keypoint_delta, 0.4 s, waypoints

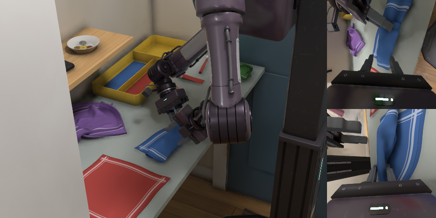R 29 963 1331, 33 67 -66, -65 67 36, 25. L 6 921 1236, -53 72 45, 64 68 -35, 48. Base. Camera 995, -2 55 83, 100 3 0

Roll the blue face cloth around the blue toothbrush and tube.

R500500500497503502503497499 L500500500 B500500500
